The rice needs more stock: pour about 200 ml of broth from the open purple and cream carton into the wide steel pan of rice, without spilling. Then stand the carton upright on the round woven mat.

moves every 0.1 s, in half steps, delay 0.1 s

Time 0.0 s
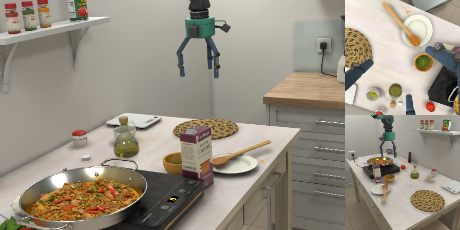C516 R523591683501600505558504419128e626468623

hold
R499500497499500502500
R499502493496498503500
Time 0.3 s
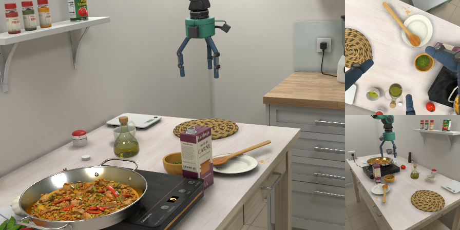C516 R523591682501600505558504419128e626468623

R502506485492496507500
R505512475489494512500
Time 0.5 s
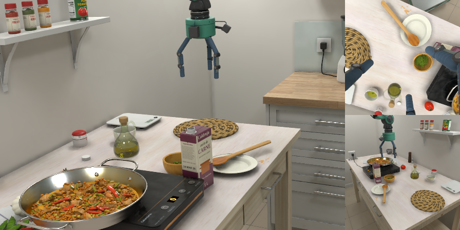C516 R523592681500600503559503419128e626468623

R506516464484490516500
R506522456478488520500
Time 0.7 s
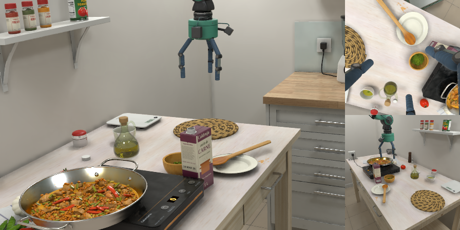C516 R523593678494600499561502421128e629467623

R505524455474488522500
R507524451473488524500
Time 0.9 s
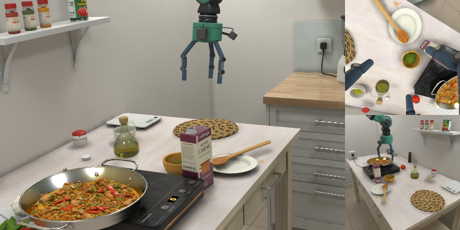C516 R524596673487599490565500424128e631467622

R506524448475488525500
R505526450475488525500
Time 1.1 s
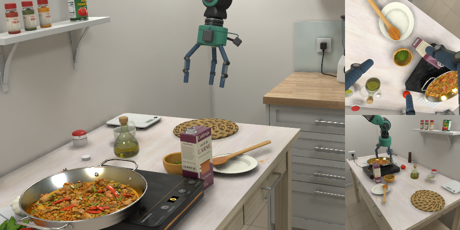C516 R525599668479596480568499427128e634467622

R505528450473488524500
R503532449473486524500
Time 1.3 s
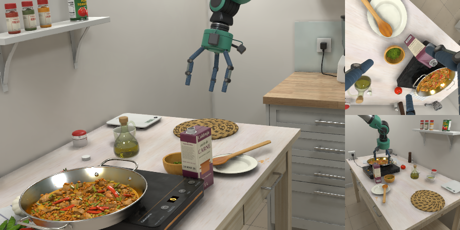C516 R525601663472591470571499430128e636467623

R499540449476486523500
R494546449476488523500
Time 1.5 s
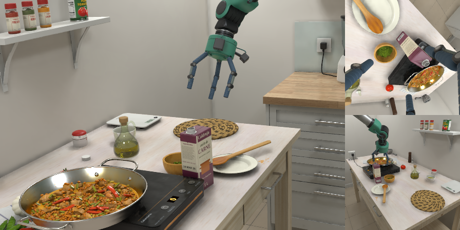C516 R525605657466585460575499434128e636469624

R489554453478490520500
R485558464482492515500
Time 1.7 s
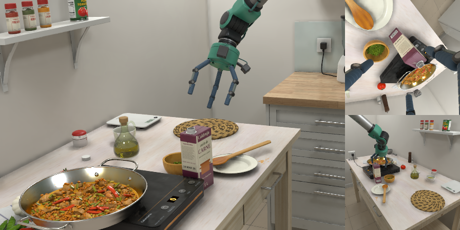C516 R524611652462579452578499437128e633471627

R484548475488494509500
R490532485493498505500
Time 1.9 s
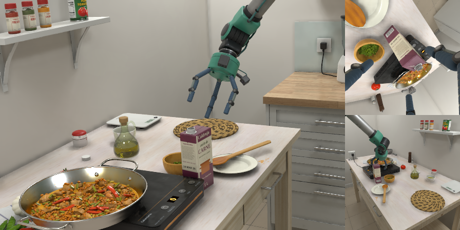C516 R523617648460574446580500440128e629475630

R495514493497500505500
R499504497499500502500
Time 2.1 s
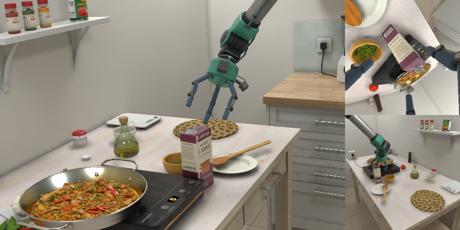C516 R522619647459573445580499440128e626478632

hold
R500498500500500500500
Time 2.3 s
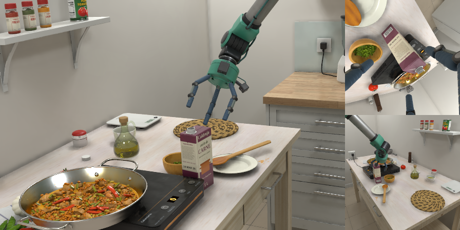C516 R522620647459572444580500440128e626478633

hold
hold
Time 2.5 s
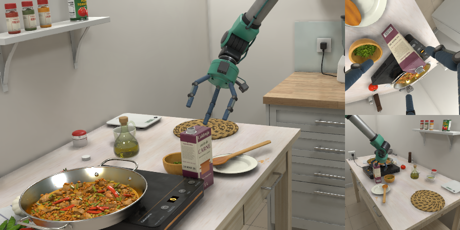C516 R522620647458572444580500440128e626478632

R497504496
R494510490
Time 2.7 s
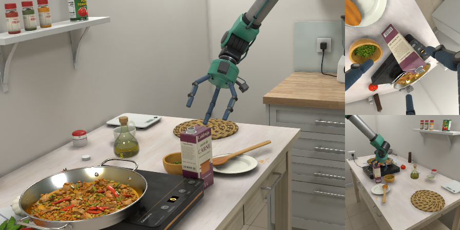C516 R522620647458572444580500440128e626478632

R486524481
R480538471
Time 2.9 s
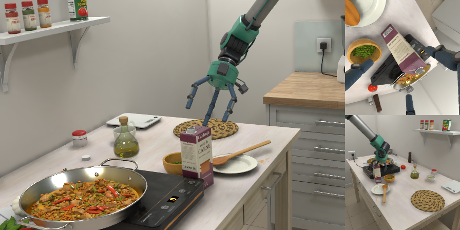C516 R521621645458572444580500440128e625478632

R474550460
R469558453
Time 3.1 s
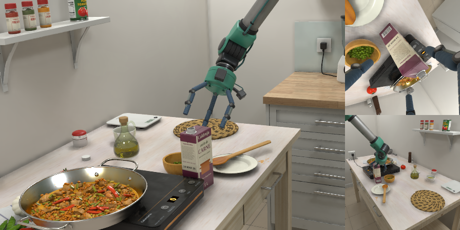C516 R518626642459572444580500440128e623480633

R471556457
R475546463
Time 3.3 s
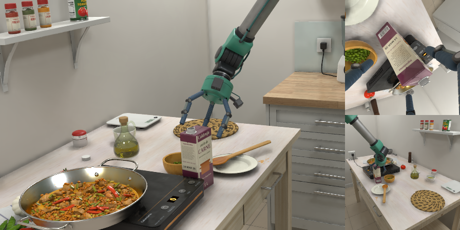C516 R515633636459572444580500440128e618483633

R479538468
R481536473500500500484
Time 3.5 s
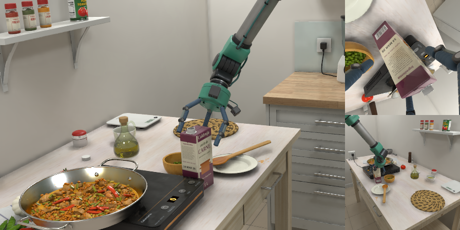C516 R512637633459572444580500440128e614486632

R486530476
R490522481
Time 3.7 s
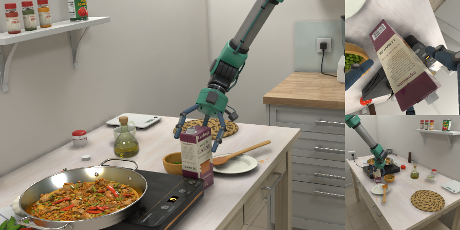C516 R510641630459572444580499441128e611488632

R494512490
hold
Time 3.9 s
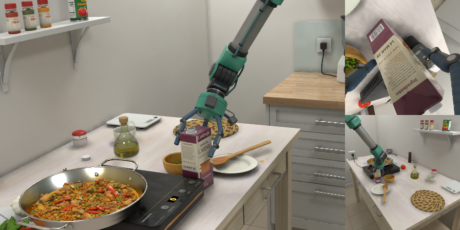C516 R509643628459572444580499441113e610490632

R500498500
R500498500499500502467
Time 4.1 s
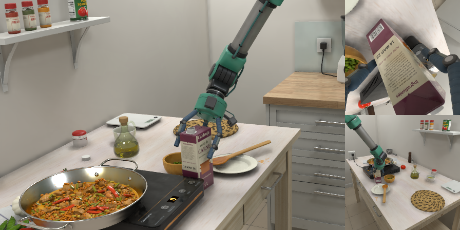C516 R509644628459572444580500441112e609490632

hold
hold
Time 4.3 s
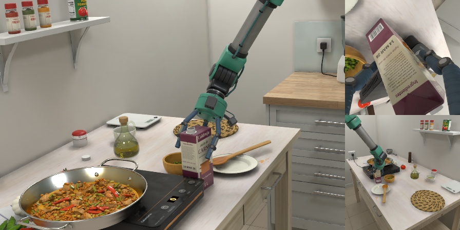C516 R509644628459572444580500441090e609490632

hold
hold
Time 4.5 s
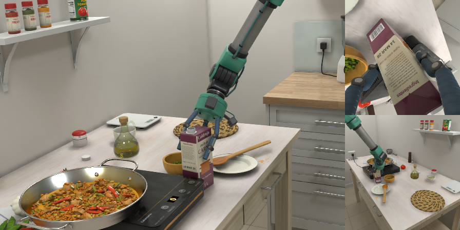C516 R509644628458572444580500441084e609490632

R500498500500500500492
hold
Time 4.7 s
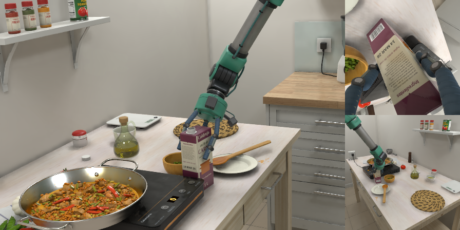C516 R509644628459572444580500441084e609490632

hold
hold
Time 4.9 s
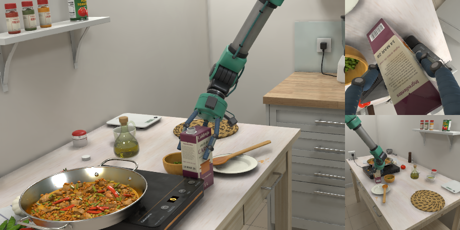C516 R509644628459572444580500441084e609490632

hold
hold
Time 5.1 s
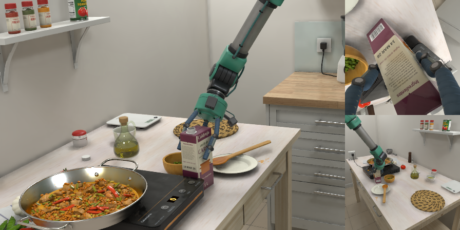C516 R509644628459572444580500441084e609490632

R500496500
hold
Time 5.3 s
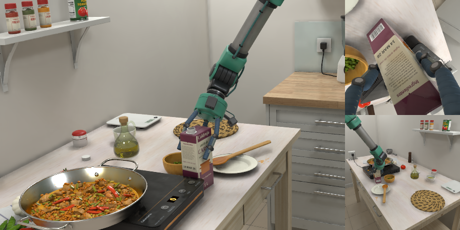C516 R509644628459572444580500441084e609490632

hold
R500488500
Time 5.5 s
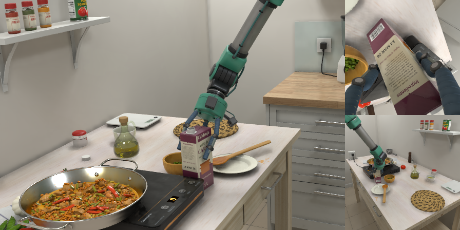C516 R509644628459572444580500441084e609490632

R500478500500502500500
R500460500500502500504
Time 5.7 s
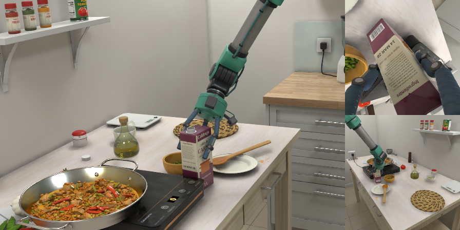C516 R509643628458572444580500440084e610490632

R502442501
R501420503500502500500
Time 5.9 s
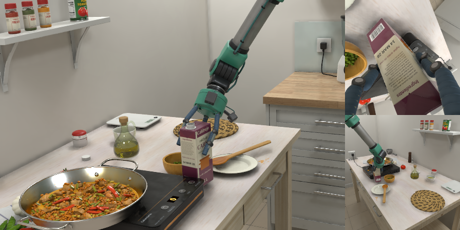C516 R509640628458572445580500440084e612488631

R502406501500504500500
R496396498500504500500
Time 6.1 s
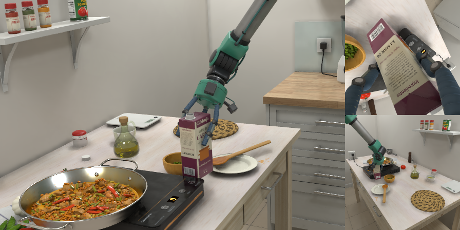C516 R509629628457572445579501439084e616484628

R490396490499506497500
R466408474502512496500
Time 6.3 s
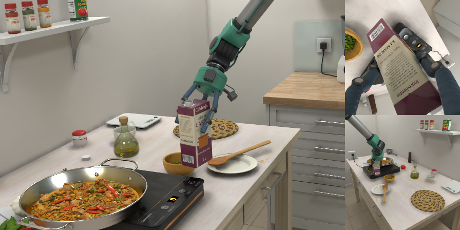C516 R508619628456572447578500437084e622479625

R445430456506518494500
R428458440507522492500
